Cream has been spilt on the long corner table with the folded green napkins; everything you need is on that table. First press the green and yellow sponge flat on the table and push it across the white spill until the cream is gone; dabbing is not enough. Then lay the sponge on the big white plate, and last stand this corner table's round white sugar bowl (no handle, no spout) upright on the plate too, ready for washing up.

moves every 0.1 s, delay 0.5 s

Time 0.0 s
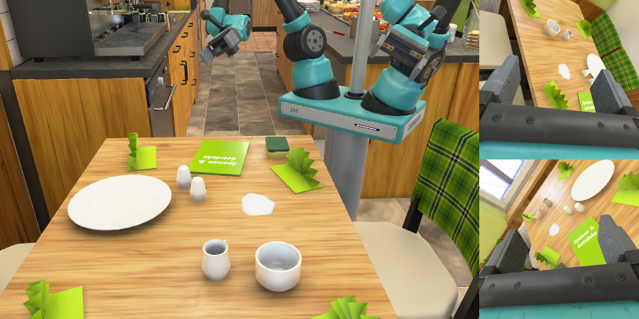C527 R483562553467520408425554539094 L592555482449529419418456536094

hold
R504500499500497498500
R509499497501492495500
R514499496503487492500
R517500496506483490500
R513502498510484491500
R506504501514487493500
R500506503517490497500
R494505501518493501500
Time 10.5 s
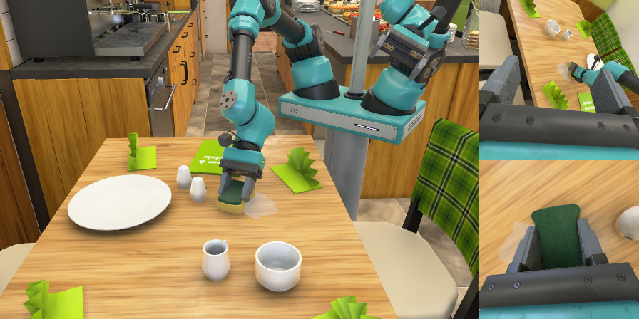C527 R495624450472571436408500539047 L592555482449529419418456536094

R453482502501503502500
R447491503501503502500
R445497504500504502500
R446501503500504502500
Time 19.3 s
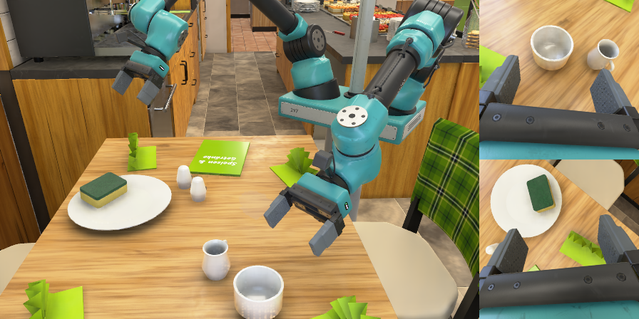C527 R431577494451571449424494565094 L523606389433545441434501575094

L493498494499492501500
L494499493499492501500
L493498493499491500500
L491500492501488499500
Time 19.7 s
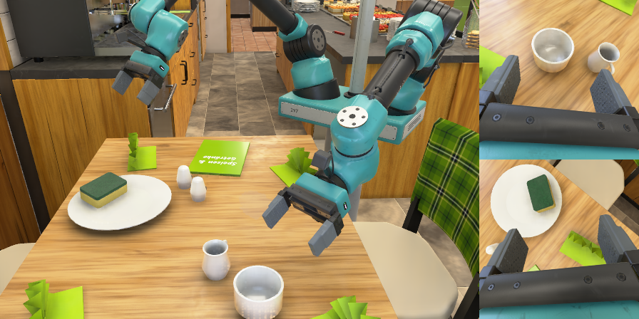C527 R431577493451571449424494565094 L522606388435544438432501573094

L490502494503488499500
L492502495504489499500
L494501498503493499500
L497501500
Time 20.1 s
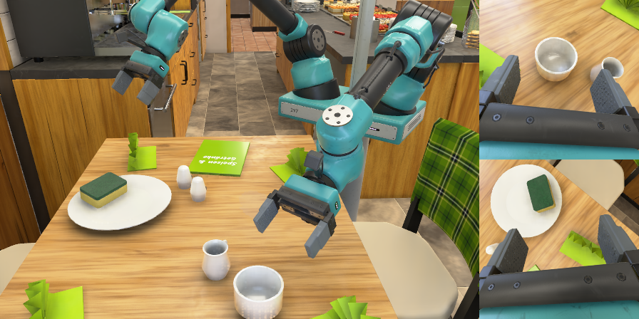C527 R431577493451571449424494565094 L519605385442543430423501564094

L499500500
hold
hold
hold
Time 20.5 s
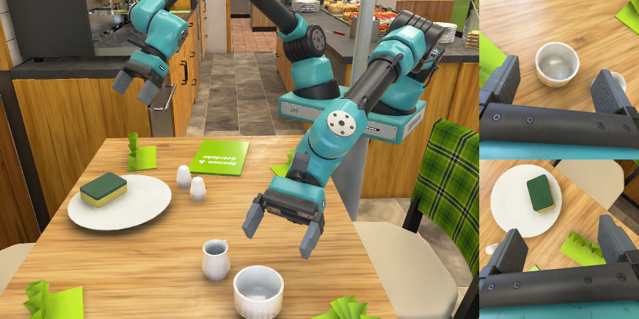C527 R431577494451571449424494565094 L515606383455547424414500551094

hold
L501501500
hold
hold
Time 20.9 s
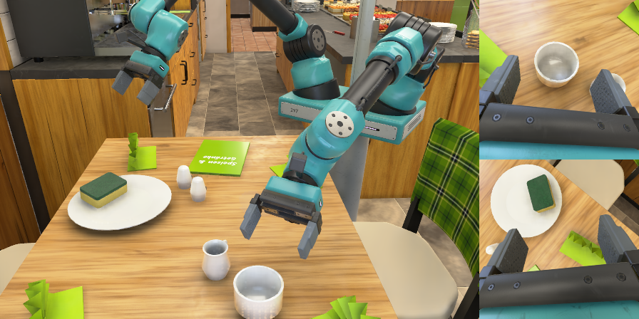C527 R431577493451571449424494565094 L515606383456547424413500550094

hold
L497507494
L493515489
L491521485
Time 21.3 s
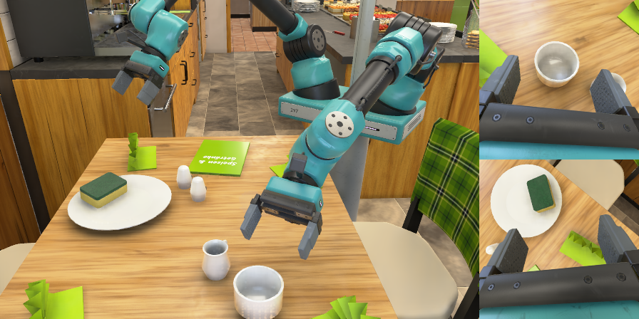C527 R431577493451571449424494565094 L515606383456547424413500550094

L490521483
L491521483
L492516486
L494513488499500501500
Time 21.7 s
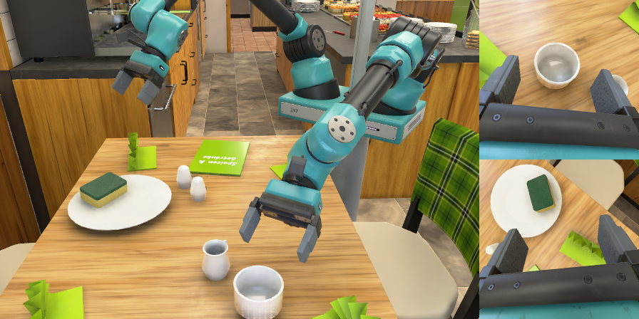C527 R431577493451571449424494565094 L514608381456547424413500550094

L495510490
L497506493
hold
hold
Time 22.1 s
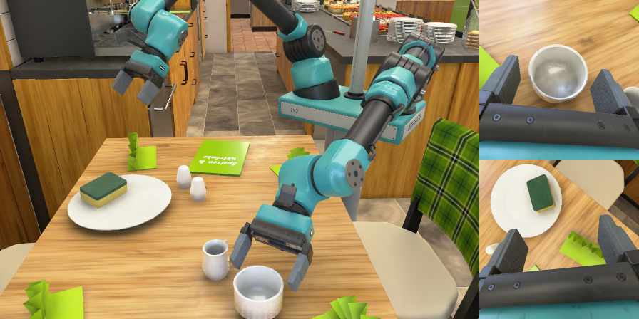C527 R431577494451571449424494565094 L510617374456548424413500550094

L500500500
hold
L500500500500499500472
hold
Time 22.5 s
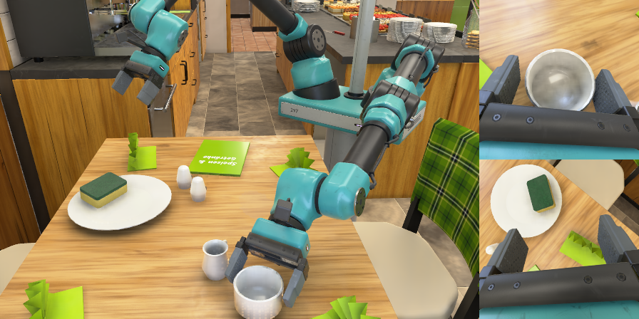C527 R431577493451571449424494565094 L508620371456547424413500550094

L499500500500500500500
hold
hold
hold
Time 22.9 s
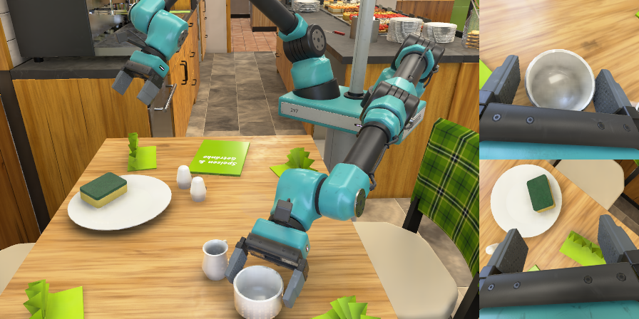C527 R431577493451571449424494565094 L508620371456547424413500550093

L501490501
L500478504
L496465507500501500500
L491460512500502499500
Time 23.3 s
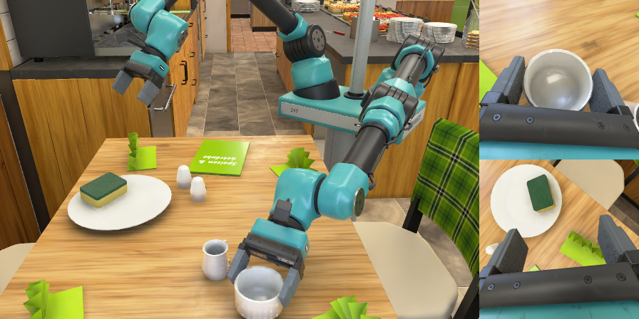C527 R431577494451571449424494565094 L508620371456547424413500550081

L483461519500503500500
L475467525500504500500
L469479530500505500500
L465487534500506500500
